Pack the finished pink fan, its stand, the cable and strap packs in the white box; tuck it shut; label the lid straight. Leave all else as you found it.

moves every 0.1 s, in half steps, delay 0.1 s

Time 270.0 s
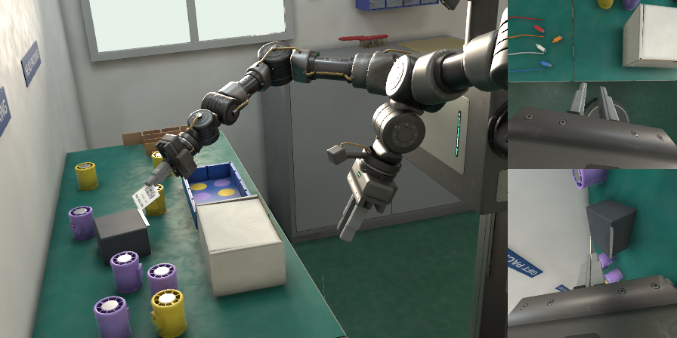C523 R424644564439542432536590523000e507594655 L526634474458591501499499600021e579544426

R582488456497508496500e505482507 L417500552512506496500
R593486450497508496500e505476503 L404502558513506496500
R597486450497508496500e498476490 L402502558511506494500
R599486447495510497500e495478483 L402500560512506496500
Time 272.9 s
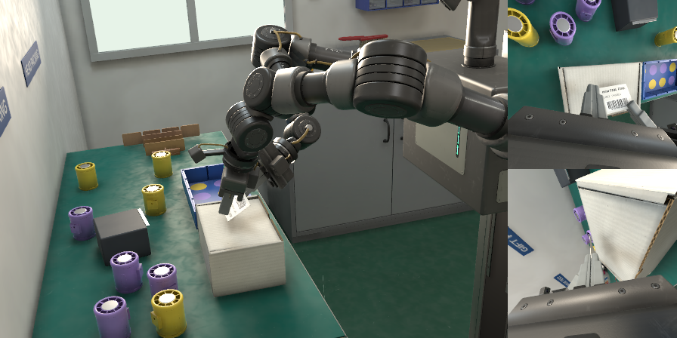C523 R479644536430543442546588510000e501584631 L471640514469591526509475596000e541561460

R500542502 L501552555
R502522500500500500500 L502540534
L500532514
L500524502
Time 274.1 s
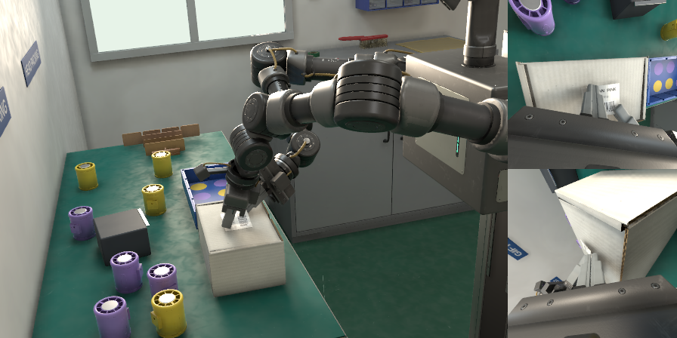C523 R479651536430543443546588510000e501590632 L471652523469591526509475596000e536568465

R500494500
R500494500500500500510
hold
R505500503
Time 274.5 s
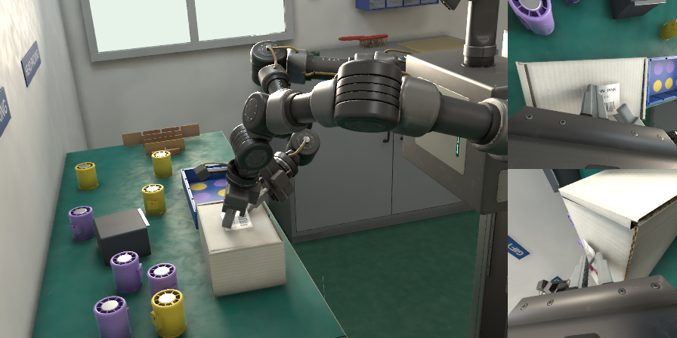C523 R478650536430542443545589509016e501589632 L471652523469591527509475596000e536568465

R516494512
R526488522
R527482528504496497500
R519484529509492494500
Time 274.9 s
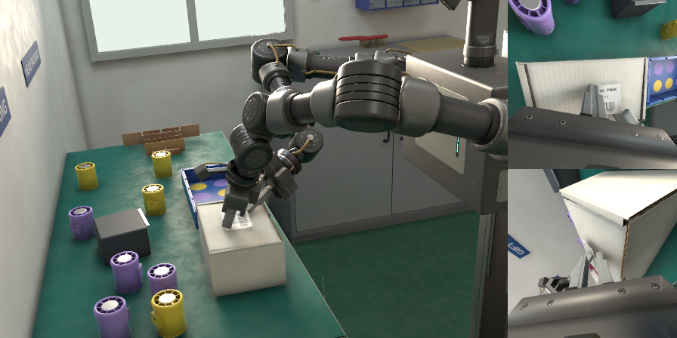C523 R482648539430542442546588510016e502586634 L471652523469591527509475596000e536568465

R502490524519486491500
R485500519525480490500
R476504516529476489500
R475506518528474487484
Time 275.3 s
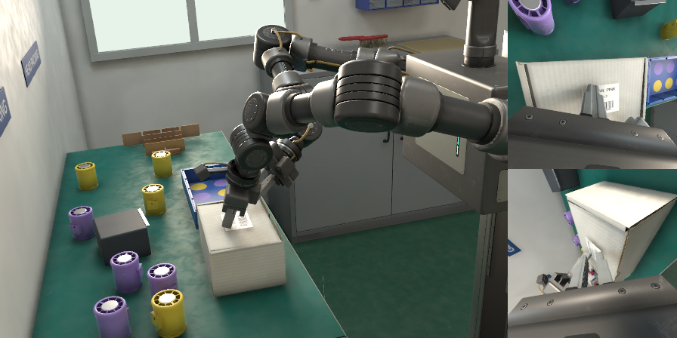C523 R482647543439554442548584526016e505578640 L471652523469591527509475596000e536568465

R475504518528474487500
R476504516528474487500
R477504518528474487500
R477506518528476487500e509466491
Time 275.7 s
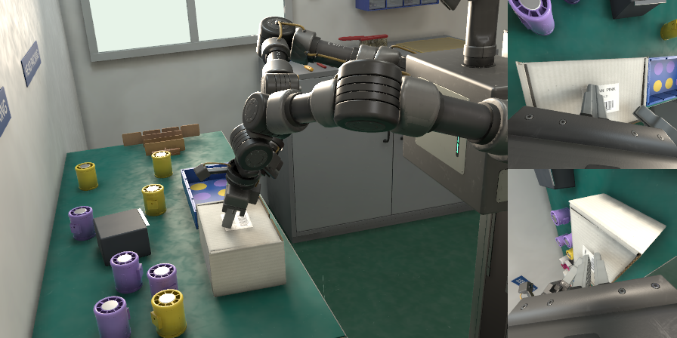C523 R478647546452567444548574547001e507574643 L471652523469591526509475596000e536568465

R482514515521482491500
R489524508513490496500
R495534505506494497500
R498534500
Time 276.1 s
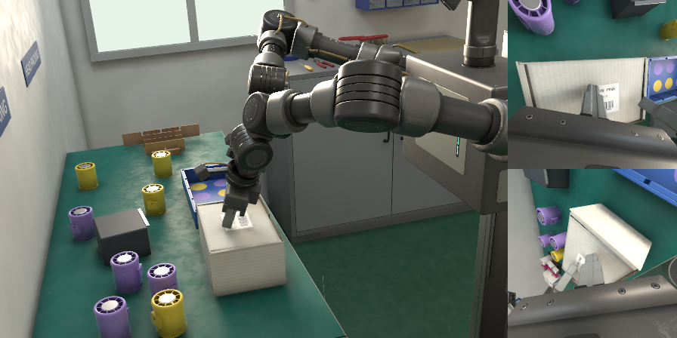C523 R475651549464578449545562564000e507572641 L471652523469591526509475596000e536568465

R498522500
R500512500
hold
hold
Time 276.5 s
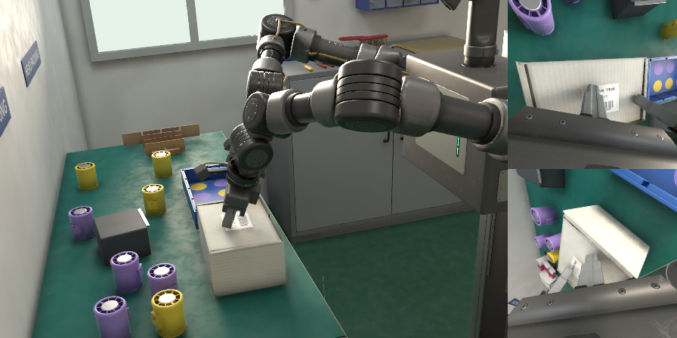C523 R474653550464578449545562564000e507573642 L471652523469591526509475596000e536568465

L498508512
L497508529
L494508550
R500512500502500498500 L488510561
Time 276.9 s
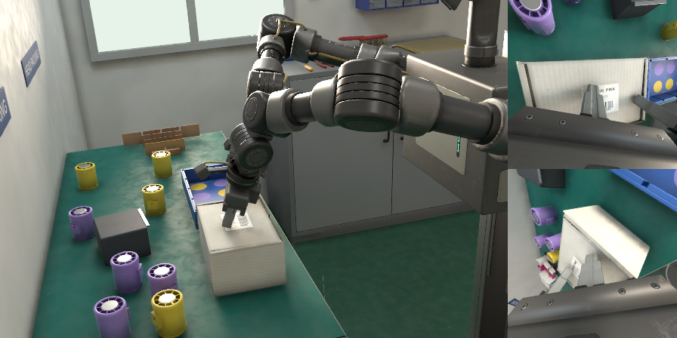C523 R474653550464578449545562564000e507573642 L471652525469591525509476597000e535569468

R500512498 L486510563
L488510563
L501500544
L513494528
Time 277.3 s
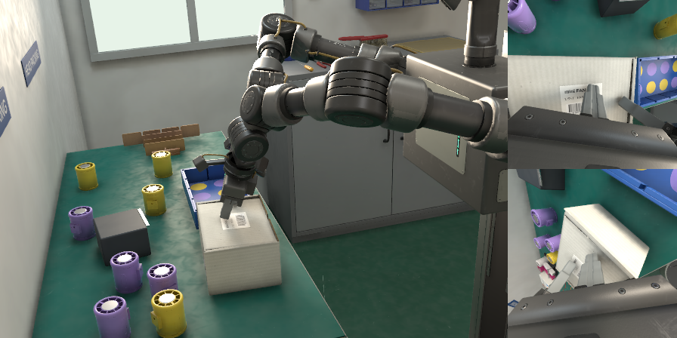C523 R474653550464579450545562564000e507573641 L469652536469592525509476597000e533570477

L520502509
L522512496
L517516483e504498477
L513512469
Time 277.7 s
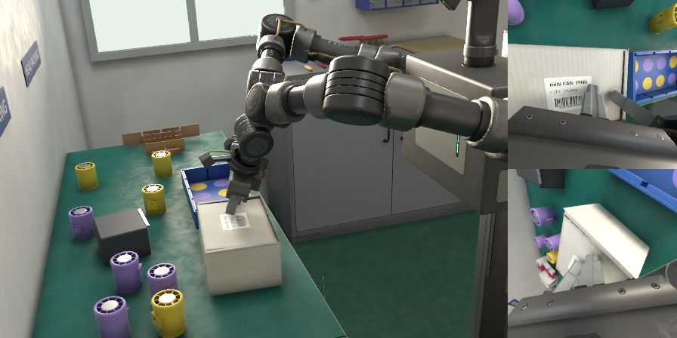C523 R475653550464578449545562564000e507573641 L473652539468591527510475596000e534569475

L512510451
L512512435
L511512429
L511510433
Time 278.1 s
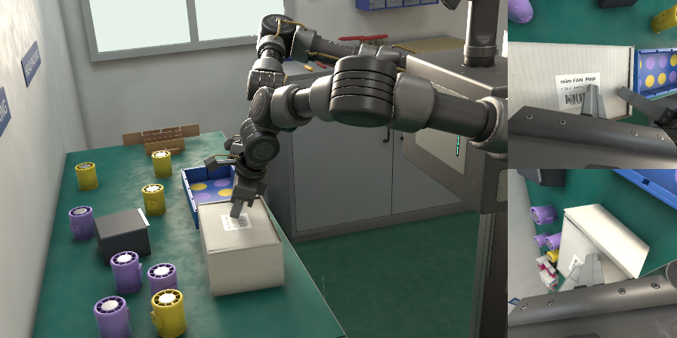C523 R475653549465578448545563564000e507573641 L475652531468591528510474596000e536568466

L517500453
L520492474
L522500498
L520514511
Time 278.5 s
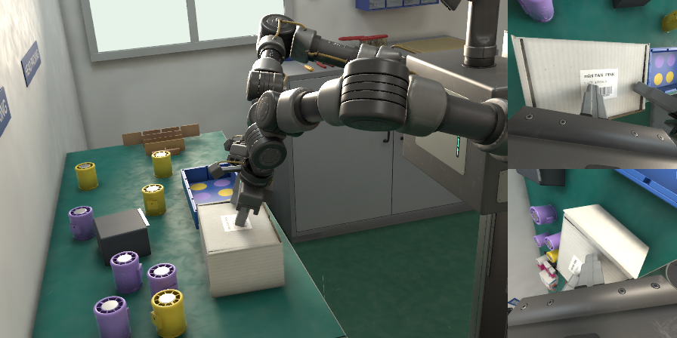C523 R475653549465578449545562564000e507573641 L479651524469591527509475596000e539566461

L509518521
L499510531
L494508550
L488510565e482506554
